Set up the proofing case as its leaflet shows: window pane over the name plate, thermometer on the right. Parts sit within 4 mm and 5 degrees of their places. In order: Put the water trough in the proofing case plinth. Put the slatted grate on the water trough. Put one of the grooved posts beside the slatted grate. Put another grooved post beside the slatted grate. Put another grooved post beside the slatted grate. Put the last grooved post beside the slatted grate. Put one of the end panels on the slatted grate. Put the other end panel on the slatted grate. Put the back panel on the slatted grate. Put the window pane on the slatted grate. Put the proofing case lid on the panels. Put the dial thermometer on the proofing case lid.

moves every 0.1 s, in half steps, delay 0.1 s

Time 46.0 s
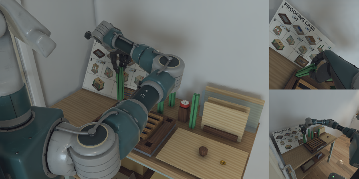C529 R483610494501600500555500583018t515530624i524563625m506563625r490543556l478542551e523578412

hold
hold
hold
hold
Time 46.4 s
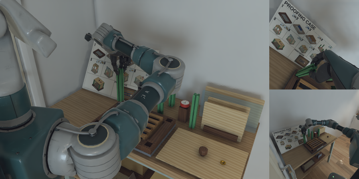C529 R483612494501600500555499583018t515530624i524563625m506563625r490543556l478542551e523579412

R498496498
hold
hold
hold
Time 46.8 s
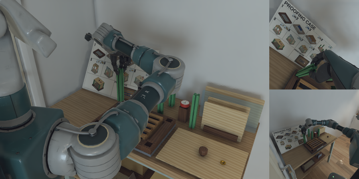C529 R483612494501600500555499583018t515530624i524563625m506563625r490543556l478542551e523579412

R498504498502500498500
R500508498
R500512498
R498510498500500498500
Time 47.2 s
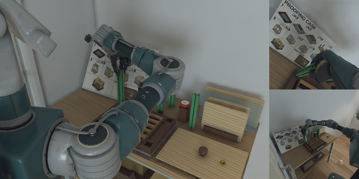C529 R483613494501600501555498583018t515530624i524563625m506563625r490543556l478542551e524580412

R498512498
R496514498
R498522498
R498528498
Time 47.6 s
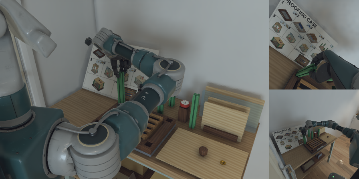C529 R483616494502600501555498583018t515530624i524563625m506563625r490543556l478542551e524581412

R498526498
R498518496
R498510496t501518495m500490496
hold
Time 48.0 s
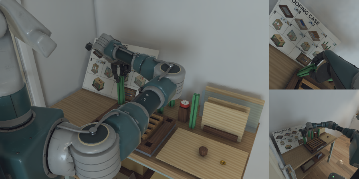C529 R483622494502600501556498583018t515529624i524563625m506563625r490543556l478542551e524584412

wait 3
R498500498t501509498i499495499m499495498
Rt500500499i500499500m500499500
Rt500499500i500501500m500501500
Rt500499500i500502500m500502500
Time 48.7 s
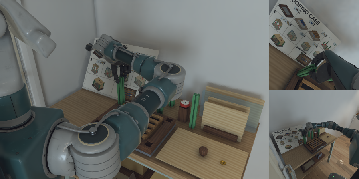C529 R483622494502600501556498583021t515528624i524563626m507563626r490543556l478542551e524585412

Rt500499500i500503500m500503500
Rt500498500i500503500m500503500
Rt500495500i500506500m500506500r500498504l500498503
Rt500497500r500499503l500499503
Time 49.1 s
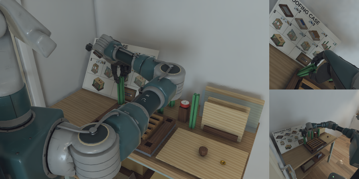C529 R483622494502600501556498583026t515526624i524567626m507567626r490543556l478542551e524585412

Rt500498500r500498507l501498505
hold
Rr500500504l500500503
Rr500500502l500500502
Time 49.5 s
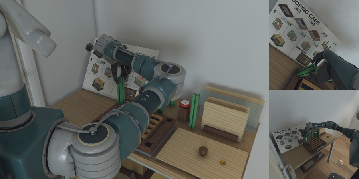C529 R483622494502600501556498583033t515523624i524571626m507571626r490541563l479540556e524585412

Rr500500502
Rl500500502
Rr500500502
R498482498t500498500i500501500m500501500l501500501
R500452500e496474500
R522436502e504464494
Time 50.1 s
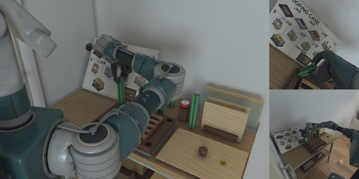C529 R484621494502600501555498583034t515523624i524571626m507571626r490541566l478540559e524584412

R563442505500502500500l500499500
R599460508500504502500
R619476511
R625490512
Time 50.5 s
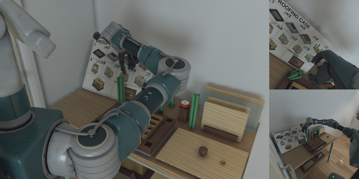C529 R495610495502600501557499582036t515521624i524572626m507572626r490541566l479539559e528579408

R627498512502502500500e538504469
R625500512502504500500e530502474
R625500510e524504478
R615506509500502500500
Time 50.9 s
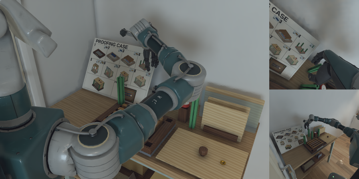C529 R523609498501600501558499582036t515521624i524572626m507572626r490541566l479539559e537580401

R599514508
R571522506502502500500
R542526503502502500500
R518522499
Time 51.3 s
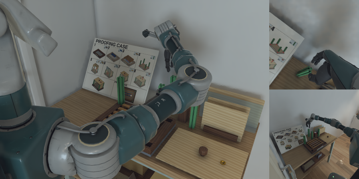C529 R544612500500600501559499581036t515521624i524572626m507572626r490541566l479539559e539582399

R504510500
hold
hold
hold
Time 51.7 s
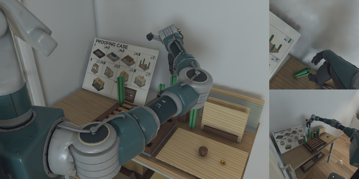C529 R547615501500600501559499581036t515521624i524572626m507572626r490541566l479539559e540583398

hold
R496522496
R496544496
R498552496
R498540496
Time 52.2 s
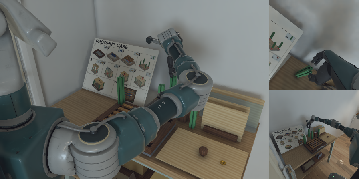C529 R547620501500600501559499581036t515521624i524572626m507572626r490541566l479539559e540586398

R496522496
hold
R498498498
hold
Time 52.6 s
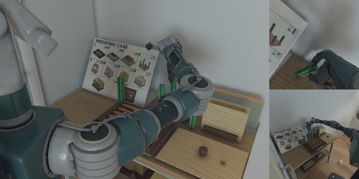C529 R547626500500600501559499581036t515521624i524572626m507572626r490541566l479539559e541589397

Rt500503501i500496500m500497500
Rt500505501i500494500m500494500
Rt500505500i500494500
R498498498500498500500t500507500i500494500m500494500
Rt500506500i500494500m500494500
